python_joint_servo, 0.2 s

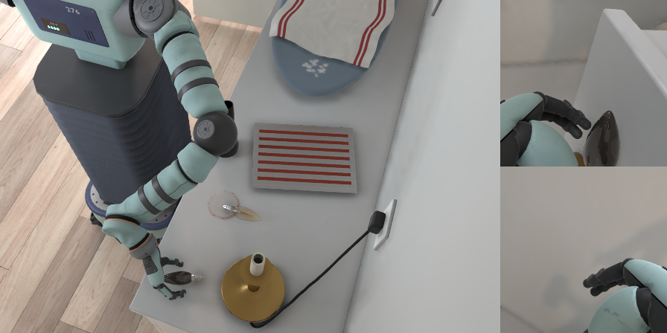R joints -38 116 69 144 -150 33 -3, 370 -115 462, 29 96 -2, 94 -29 -19, 81, tips 13 -10 103, 18 89 104, 3 90 105. L joints 70 59 -92 88 67 -103 101, 518 416 26, -25 62 -74, -93 -38 0, 54, tips 12 -6 105, 20 -73 106, 5 -73 105. Torso joints 302. Camera 766 620 1145, -46 -10 -88, -29 96 4
right.servo_j([-0.668, 2.025, 1.208, 2.513, -2.617, 0.577, -0.046])
right.gripper.move(0.081)
right.move_thumb(0.013, -0.010, 0.103)
right.move_index(0.018, 0.089, 0.104)
right.move_middle(0.003, 0.090, 0.105)
left.servo_j([1.216, 1.030, -1.602, 1.540, 1.173, -1.799, 1.771])
left.gripper.move(0.054)
left.move_thumb(0.012, -0.006, 0.105)
left.move_index(0.020, -0.073, 0.106)
left.move_middle(0.005, -0.073, 0.105)
torso.move(0.302)

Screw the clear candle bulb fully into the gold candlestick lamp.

right.servo_j([-0.668, 2.025, 1.208, 2.514, -2.616, 0.578, -0.046])
left.servo_j([1.246, 1.079, -1.581, 1.609, 1.220, -1.837, 1.767])
left.move_thumb(0.012, -0.007, 0.104)
left.move_middle(0.005, -0.072, 0.105)
